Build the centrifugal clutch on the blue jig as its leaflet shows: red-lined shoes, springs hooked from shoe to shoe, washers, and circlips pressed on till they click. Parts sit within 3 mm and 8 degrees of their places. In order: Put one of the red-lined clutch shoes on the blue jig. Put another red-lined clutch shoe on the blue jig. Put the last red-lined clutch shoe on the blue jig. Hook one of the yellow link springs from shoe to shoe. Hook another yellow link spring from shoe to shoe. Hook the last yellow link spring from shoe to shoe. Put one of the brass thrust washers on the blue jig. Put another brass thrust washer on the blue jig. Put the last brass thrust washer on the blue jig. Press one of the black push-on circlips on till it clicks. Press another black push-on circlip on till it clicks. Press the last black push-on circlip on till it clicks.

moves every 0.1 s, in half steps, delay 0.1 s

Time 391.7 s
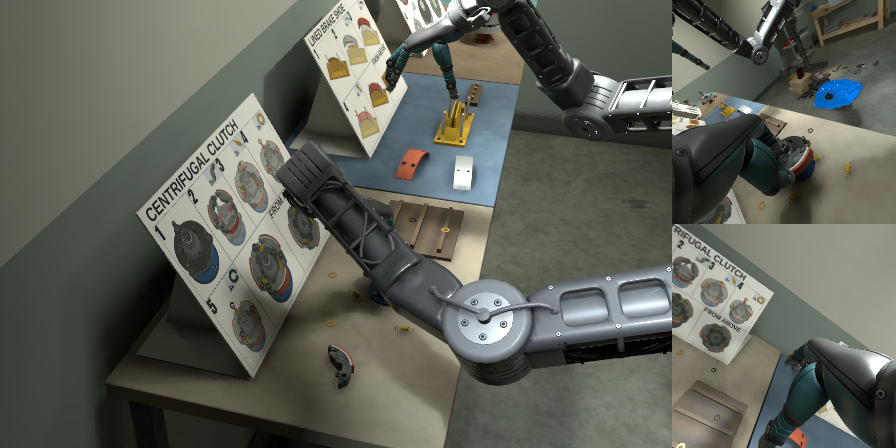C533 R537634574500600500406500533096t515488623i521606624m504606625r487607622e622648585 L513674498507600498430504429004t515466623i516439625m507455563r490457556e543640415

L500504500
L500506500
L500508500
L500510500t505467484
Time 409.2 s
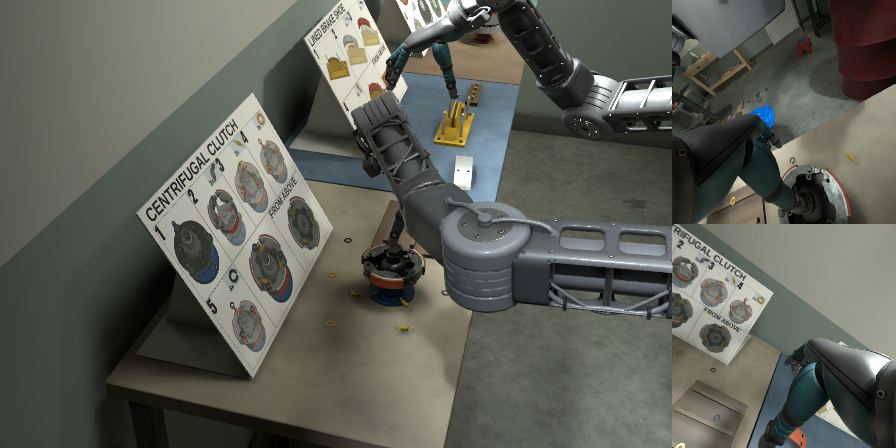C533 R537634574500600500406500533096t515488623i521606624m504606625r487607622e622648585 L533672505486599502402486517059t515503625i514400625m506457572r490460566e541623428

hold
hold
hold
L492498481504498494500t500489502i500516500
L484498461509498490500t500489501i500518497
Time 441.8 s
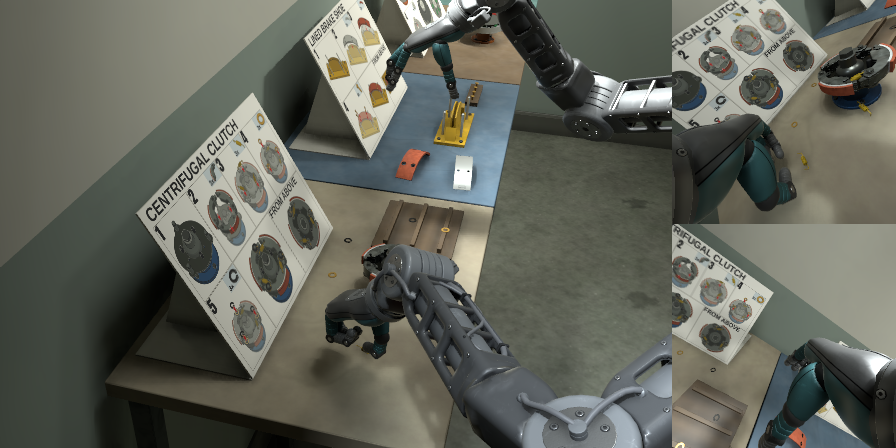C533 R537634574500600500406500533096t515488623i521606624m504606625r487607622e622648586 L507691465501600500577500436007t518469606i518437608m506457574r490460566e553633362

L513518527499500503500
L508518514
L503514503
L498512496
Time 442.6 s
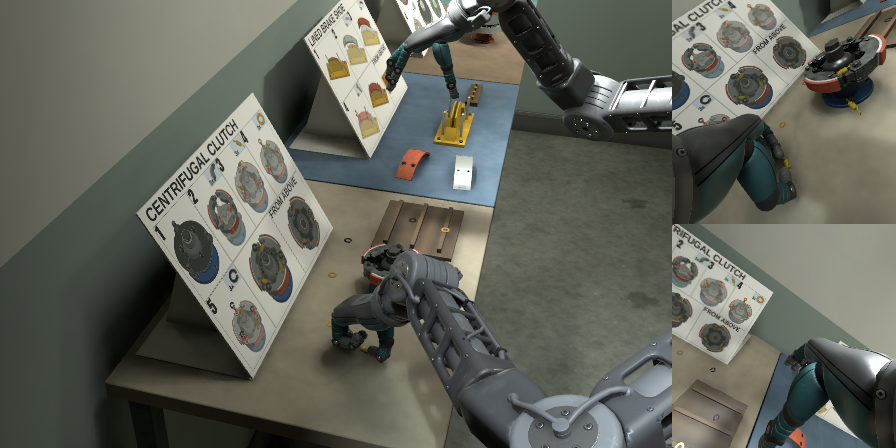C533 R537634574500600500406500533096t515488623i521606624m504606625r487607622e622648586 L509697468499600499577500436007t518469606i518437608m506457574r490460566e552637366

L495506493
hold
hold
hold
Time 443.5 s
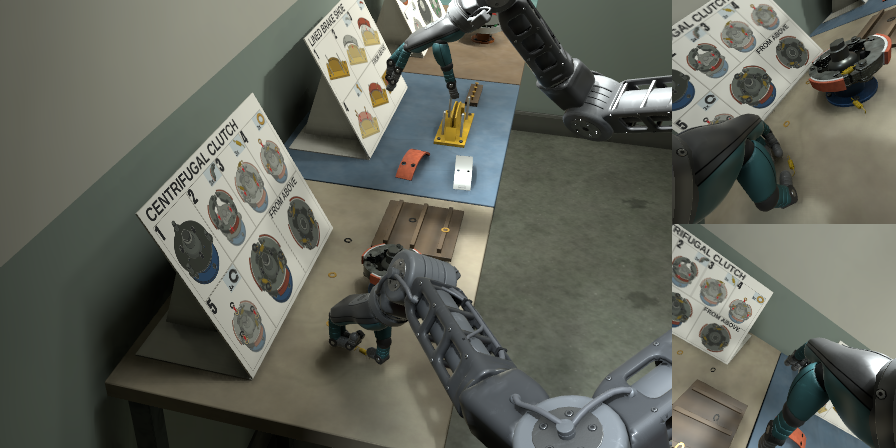C533 R537634574500600500406500533096t515488623i521606624m504606625r487607622e622648586 L508695467498600498577500436016t517475607i517431608m506457574r490460566e552636365

L506492504474500521500
L504492505473500524500
L506494504474500521500
L506496504474500521500
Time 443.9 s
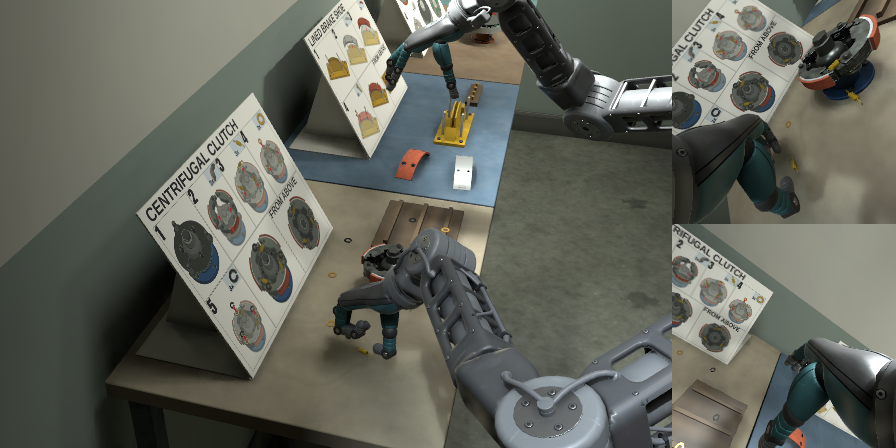C533 R537634574500600500406500533096t515488623i521606624m504606625r487607622e623648586 L508692467484597481577500436024t517480606i516426608m506457574r490460566e549635371

L506496504474500521500
L504496505474500521500
L503496503474500521500
L505498502472500522500e485498543
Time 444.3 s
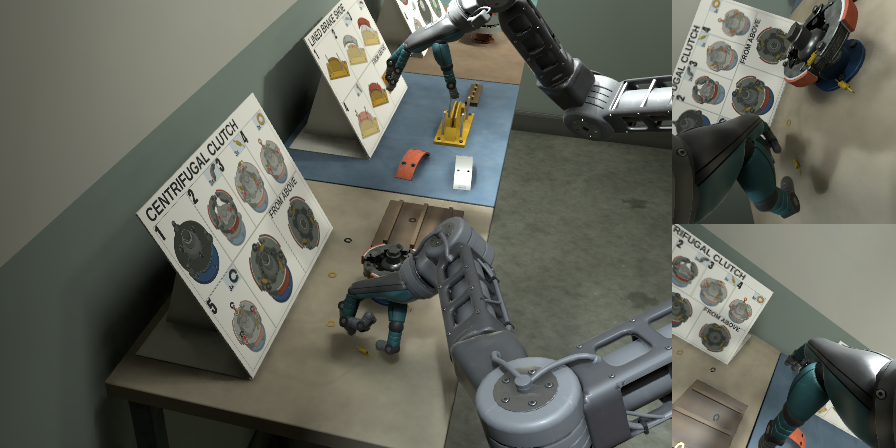C533 R537634574500600500406500533096t515488623i521606624m504606625r487607622e623648586 L509691467470588464577500436024t517480606i516426608m506457574r490460566e546636378

L505496502474500521500
L503496503476500521500
L503498503481500516500
L503500503489500509500
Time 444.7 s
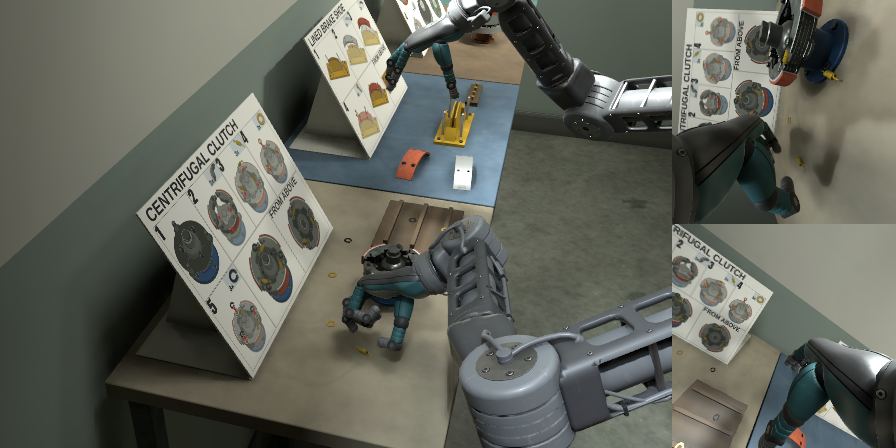C533 R537634574500600500406500533096t515488623i521606624m504606625r487607622e623648586 L509690467457575449577500436024t517480606i516426608m506457574r490460566e543636386

L502500499495500504500
hold
hold
L501516508
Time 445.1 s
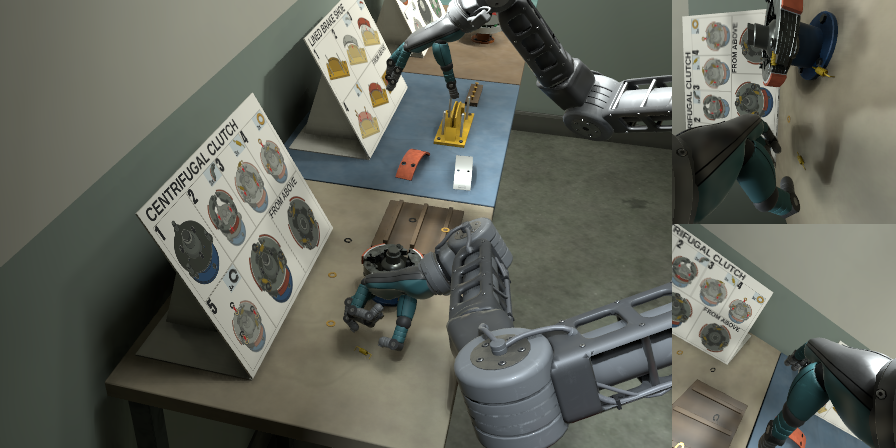C533 R537634574500600500406500533096t515488623i521606624m504606625r487607622e623648586 L509690467454570445577500436024t517480606i516426608m506457574r490460566e543637389

L504530516
L503532512
L498524501500502500500
L496518495
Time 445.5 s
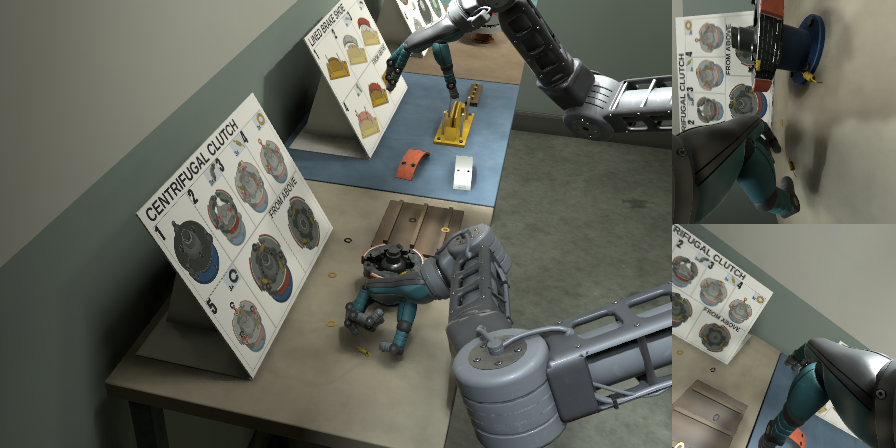C533 R537634575500600500406500533096t515488623i521606624m504606625r487607622e623648586 L510694469454570445577500436024t517480606i516426608m506457574r490460566e543639391

L498512494
L500506500
hold
hold
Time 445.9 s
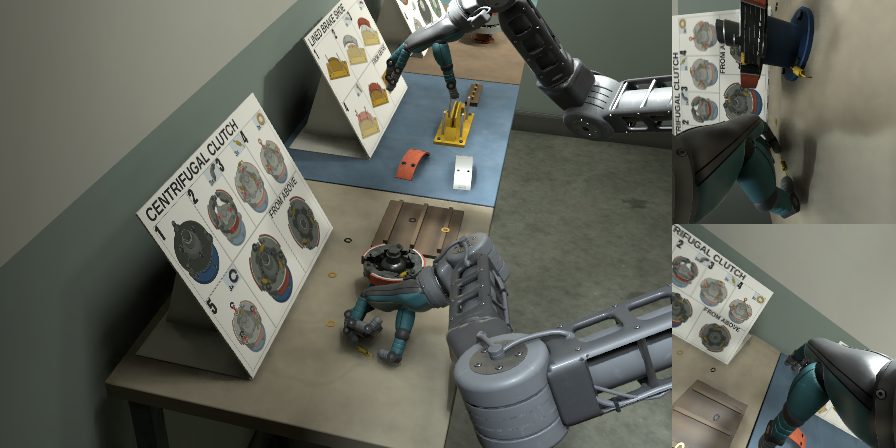C533 R537634574500600500406500533096t515488623i521606624m504606625r487607622e623648586 L509697468454570445577500436024t517480606i516426608m506457574r490460566e544640391

hold
L500500500
hold
hold
L499502498
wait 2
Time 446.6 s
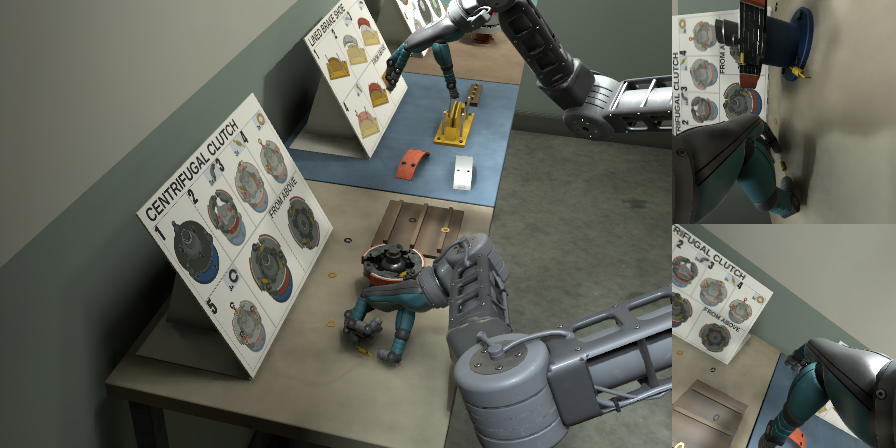C533 R537634574500600500406500533096t515488623i521606624m504606625r487607622e623648586 L509697468454570445577500436024t517480606i516426608m506457574r490460566e544640391

hold
hold
hold
L499502498i500501499
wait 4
Li500500501
hold
Li500499501
hold
L497500499
hold
L496498500t501496500i501505500
hold
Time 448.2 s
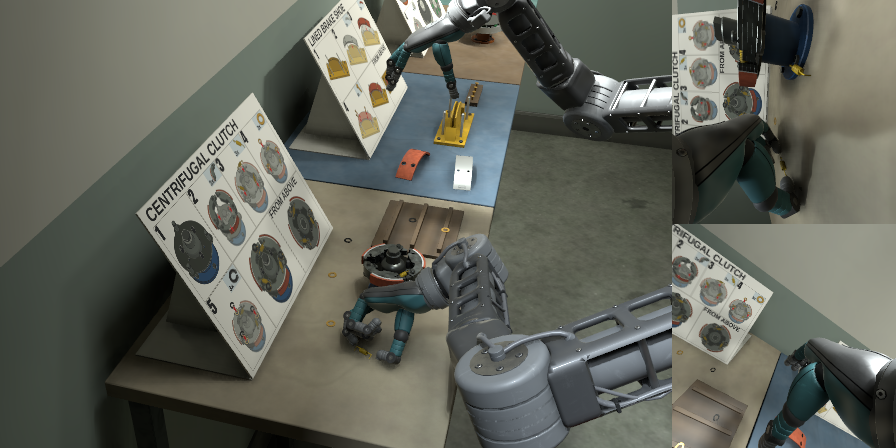C533 R537634574500600500406500533096t515488623i521606624m504606625r487607622e623648586 L509697468454570445576500436023t516480606i517426608m506457574r490460566e544640390

Lt500496500i500505500
Lt500497500i500505500
Li500505500
Lt501498500i501505500
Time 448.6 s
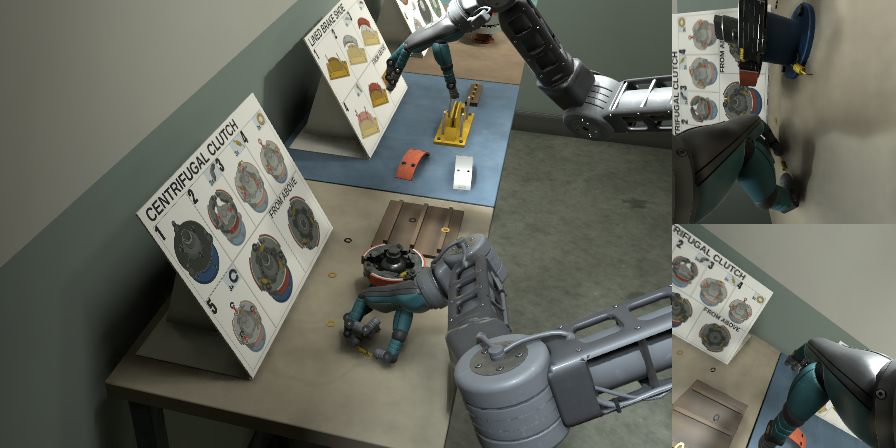C533 R537634574500600500406500533096t515488623i521606624m504606625r487607622e623648586 L508697468454570445577500436016t517476606i517432608m506457574r490460566e544640390

Lt501500500i500501500
Lt500499499i500502498m500500499r500500499
Li500503498m500500497r500500497
Lt500497499i501504499
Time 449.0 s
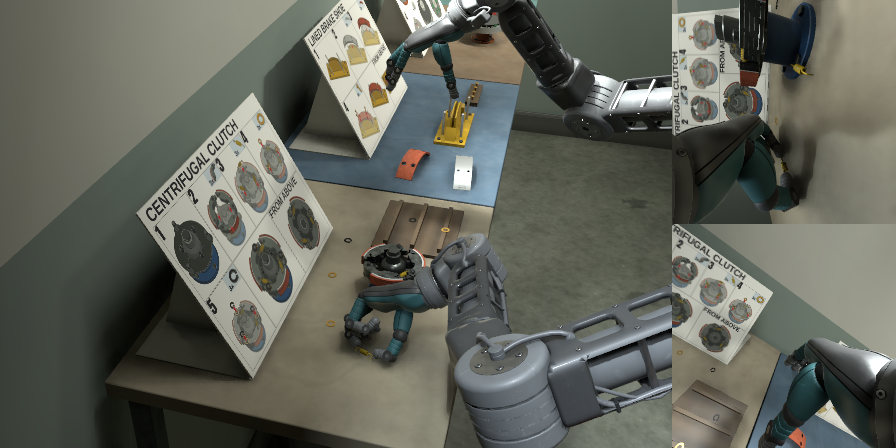C533 R537634574500600500406500533096t515488623i521606624m504606625r487607622e623648586 L508697468454570445577500436014t517475606i517435608m506457574r490460566e544640390

Lm500500497r500500497
Lm500500497r500500497
Lm500500497
hold
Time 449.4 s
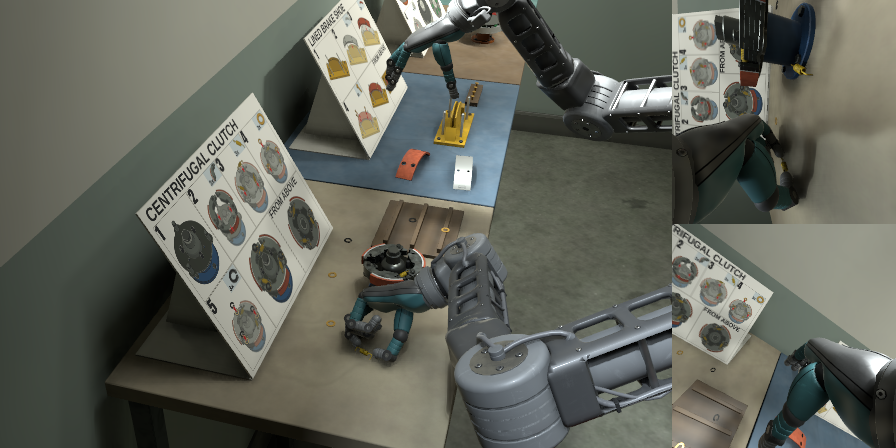C533 R537634574500600500406500533096t515488623i521606624m504606625r487607622e623648586 L508697468454570445577500436014t517474607i518434608m506456570r490460562e544640390

Lm500500497r500499498
L501498502
L503492503
L506480509499500498500
